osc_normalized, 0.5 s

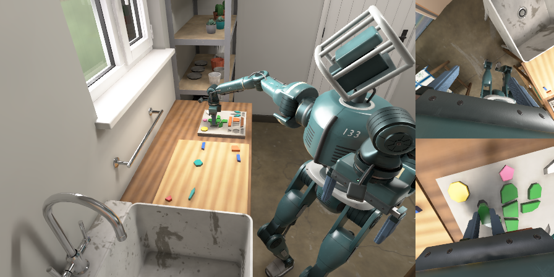R 92 -764 62, -1 0 -100, -64 -77 1, 23. L 381 239 451, 0 0 -100, 0 -100 0, 110. Base. Camera 795 376 887, -41 -71 -58, -86 51 -3

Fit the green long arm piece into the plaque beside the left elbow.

[0.017, 0.009, -0.093, 0.000, 0.000, 0.000, 0.99, 0.000, 0.000, 0.000, 0.000, 0.000, 0.000, -1.00, 0.000, 0.000, 0.000]
